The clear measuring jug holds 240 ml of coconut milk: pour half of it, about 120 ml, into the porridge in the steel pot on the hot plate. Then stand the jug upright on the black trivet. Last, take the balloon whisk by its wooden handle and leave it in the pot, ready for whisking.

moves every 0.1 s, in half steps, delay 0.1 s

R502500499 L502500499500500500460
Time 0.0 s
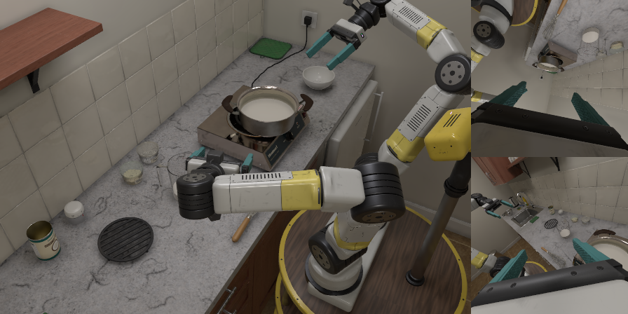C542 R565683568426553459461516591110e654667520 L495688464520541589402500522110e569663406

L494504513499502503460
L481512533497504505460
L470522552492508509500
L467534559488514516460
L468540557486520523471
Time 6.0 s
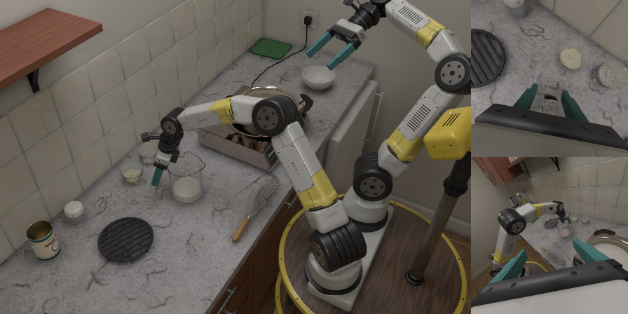C542 R565683568426553458461516591110e654667519 L430783541467594505514500599052e528688503

L499498498502500499469
hold
L501498497
R503498497 L501494497
R519492500 L502478499
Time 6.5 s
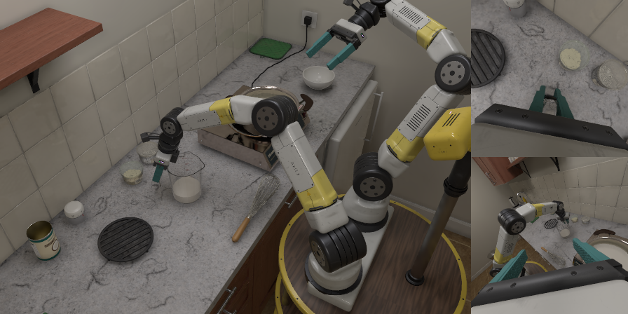C542 R565683568426553458461516591110e654667519 L430783541467594505514500599022e528688503

R535486505 L508454504500500500500
R551480509 L516430516
R560478510 L524414528499498498500
R565476513 L531410538499494498500
R565474513 L538412547499492498500e526502517
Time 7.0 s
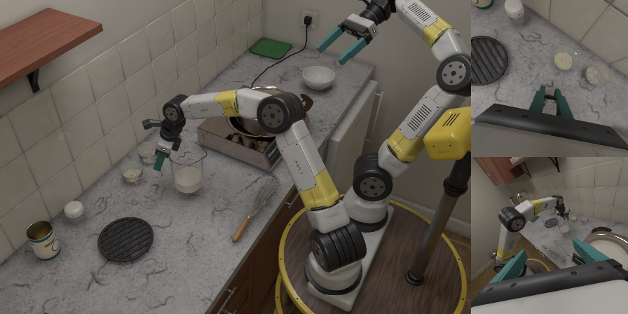C542 R575680571426553459461516591110e656668519 L433770545466594505514500599022e532684502

R558476511e509506514 L542416552500490500500e526506523
R551480509e519514521 L545418555501490504500e526508523
R542484505e524518524 L542418552502490512500
R532488502e516512518 L539418550501490523500
R517494501 L541418548502490531500
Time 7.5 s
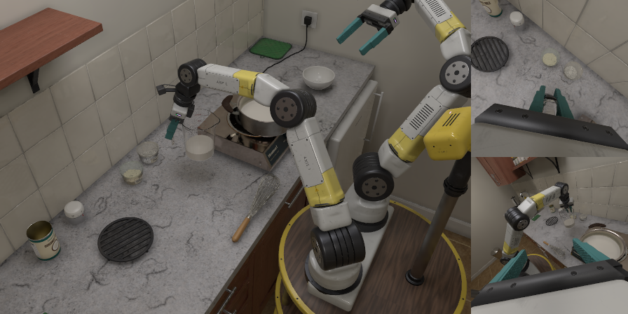C542 R590674574426553459461516591110e661671523 L444747560461592502505500600022e542684507

L540418546500492534500
L542418545500492534500
L544422547498492534500
R501498496 L549424549498492534500
L550428551498492534500
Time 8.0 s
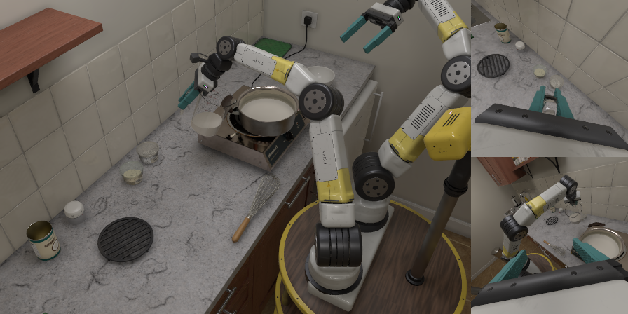C542 R593674575426553458461516591110e661672524 L455725574433574498496500600022e562685513

L553432552498490534500
L556436556496492535500
L558440557496494535500
L559448559496496533500
L552464557497498528500
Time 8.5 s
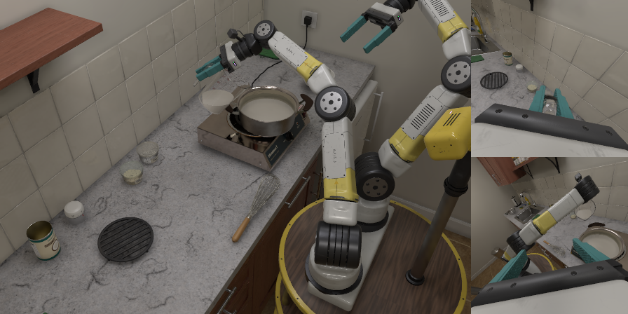C542 R593673575426553458461516591110e661672524 L470707590413547490489500599022e574697524

L543480549499500521500
L530496534499500511500
L520506523499500504500
L507508510
hold
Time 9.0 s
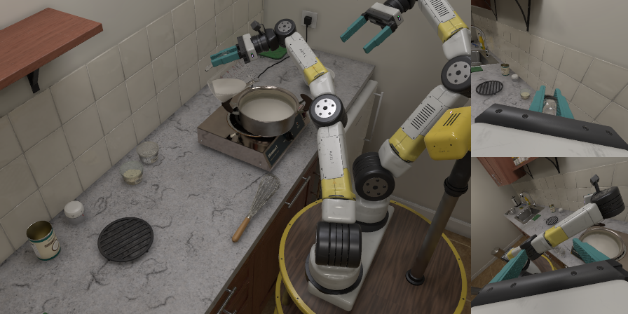C542 R593673575426553458461516591110e661672524 L480703603406532489488500599022e571709531

hold
hold
hold
hold
R502498493 L501496491
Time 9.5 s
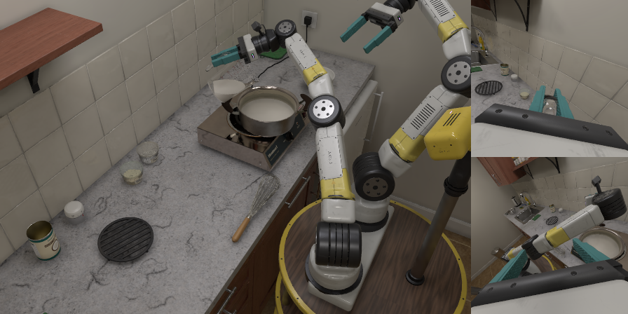C542 R593673575426553458461516591110e661672524 L480704604406531489488500599022e570710532

R501498491
hold
L501498496
R501498497
hold
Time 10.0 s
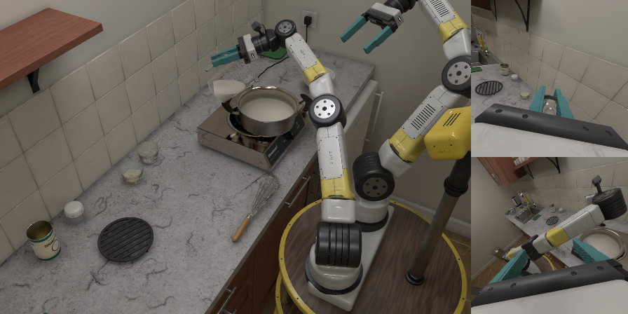C542 R593673574426553458461516591110e662672524 L480704604406531489488500599022e571710532

hold
hold
hold
hold
hold
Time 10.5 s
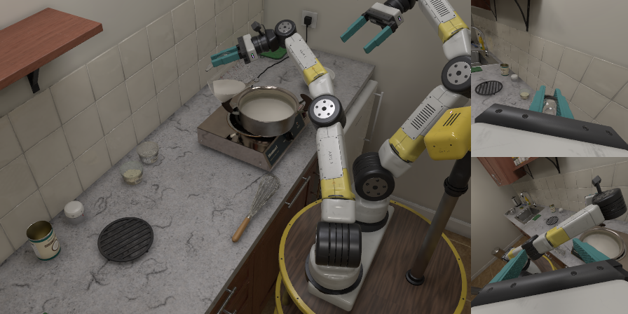C542 R593673575426553458461516591110e661672524 L480704604406531489488500599022e571710532

hold
hold
hold
hold
hold
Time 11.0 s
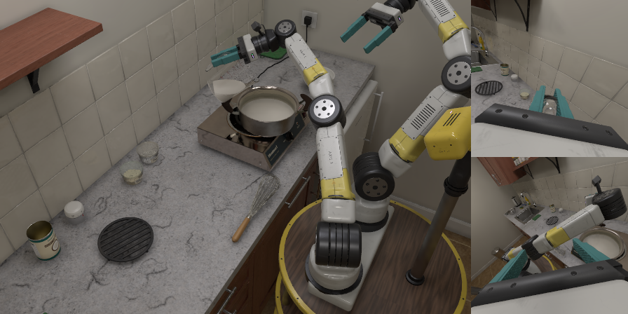C542 R593673575426553458461516591110e661672524 L480704604406531489488500599022e571710532

hold
hold
hold
hold
hold
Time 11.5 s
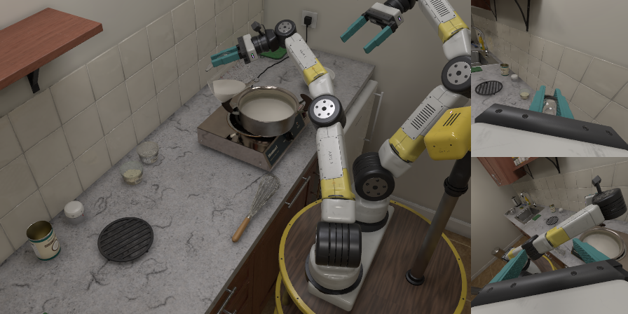C542 R593673575426553458461516591110e661672524 L480704604406531489488500599022e571710532

hold
hold
hold
hold
hold
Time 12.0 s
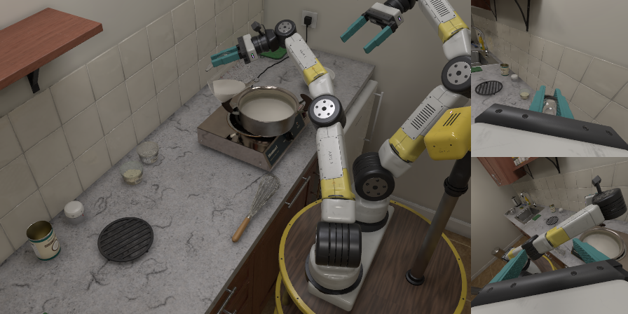C542 R593673575426553458461516591110e661672524 L480704604406531489488500599022e571710532

hold
hold
hold
hold
hold
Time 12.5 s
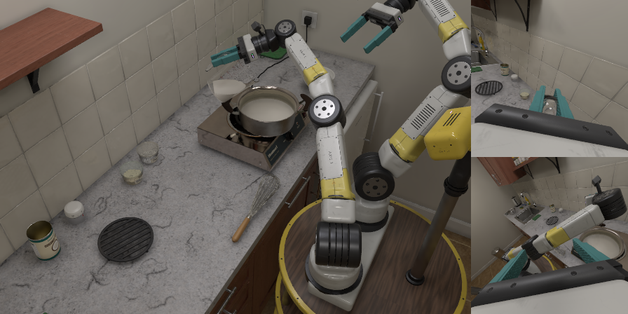C542 R593673575426553458461516591110e661672524 L480704604406531489488500599022e571710532

hold
hold
hold
hold
L507496496500500506500
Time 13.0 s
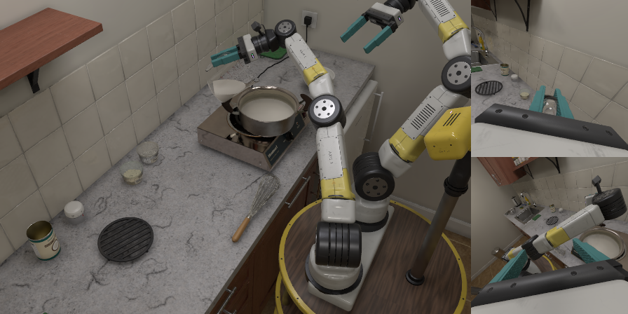C542 R593673575426553458461516591110e661672524 L480704604406531489488500599022e571710532

L515492495498500513500
L525490498498500520500
L527492498497500524500
L529496499498500526500
L529496499498500526500
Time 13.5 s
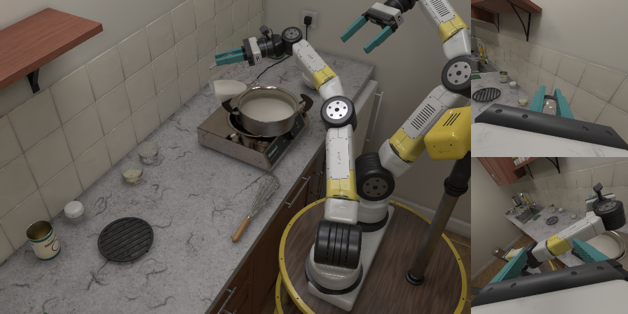C542 R593673575426553458461516591110e661672524 L484703604402517488488500599022e582713532

L525496498496500520500
L518498498498500513500
L511498496501500508500
L507498496499500504500e510518505
L504498494499500503500e506516504
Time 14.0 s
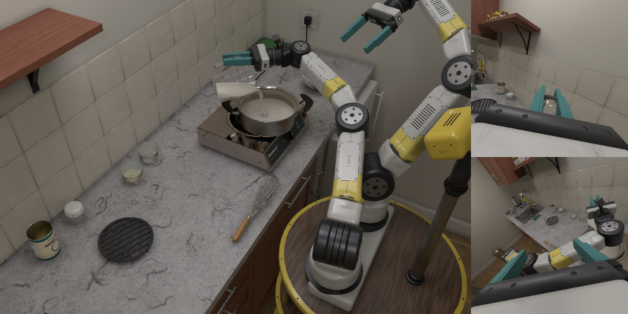C542 R593673575426553458461516591110e661672524 L490703605401500488488500599022e592719533

L505498496499500504500e503510503
L506498498e501504502
L505498496501500502500e498500501
L505498496501500504500e500498500
L505498496e500498500
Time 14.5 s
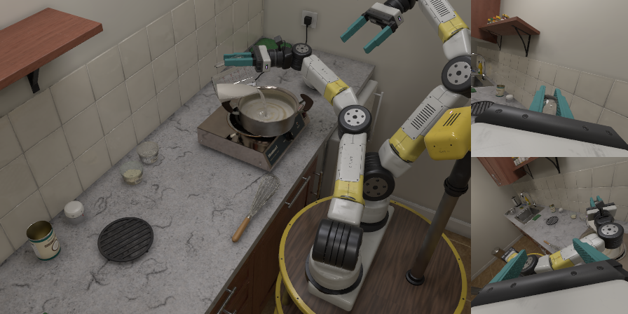C542 R593673575426553458461516591110e661672524 L491703605401497488488500599022e594721533

L505498496499500503500e498498501
L505498496499500503500e498498501
Le498500501
hold
hold
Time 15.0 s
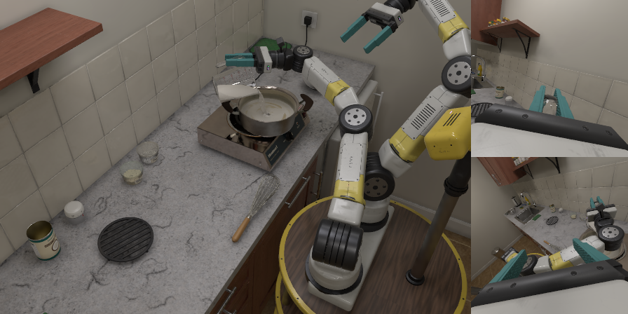C542 R593673575426553458461516591110e661672524 L492703605401494488488500599022e595721533

hold
L501496496501500502500
hold
hold
hold
